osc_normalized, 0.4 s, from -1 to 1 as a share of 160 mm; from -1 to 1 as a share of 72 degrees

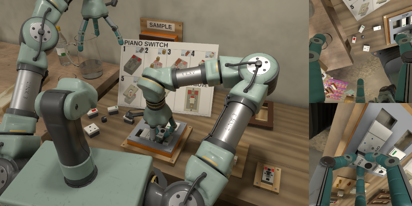R 367 -91 82, 13 -3 -99, 97 -22 14, 21, tips 0 -17 145, 16 10 146, -17 10 146. L 549 169 341, 0 0 -100, 0 -100 0, 142, tips 0 82 147, 71 -41 147, -71 -41 147. Base. Camera -273 -247 707, 78 21 -59, 23 -97 -4

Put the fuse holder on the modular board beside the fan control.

[-0.004, -0.005, -0.040, 0.006, 0.051, 0.000, 0.92, 0.000, 0.000, 0.000, 0.000, 0.000, 0.000, 0.000, 0.000, 0.000, 0.000, 0.000, 0.000, 0.000, 0.000, 0.000, -1.00, 0.000, 0.000, 0.000, 0.000, 0.000, 0.000, 0.000, 0.000, 0.000, 0.000, 0.000, 0.000]
